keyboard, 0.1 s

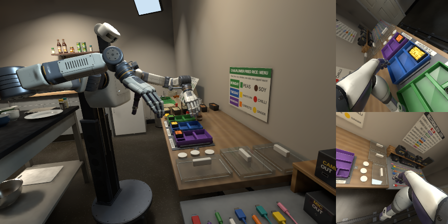R -87 170 620, 1 100 0, 92 0 -40, 96, tips 15 -12 123, 21 106 124, 4 106 125, -13 107 122, -28 104 102. L 121 315 1062, 14 99 0, -7 1 100, 96, tips 15 21 118, 21 -115 119, 4 -115 120, -12 -116 116, -28 -113 96. Base. Camera 400, -2 27 96, 100 7 0

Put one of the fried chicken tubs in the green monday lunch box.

L> d9 w20 j1
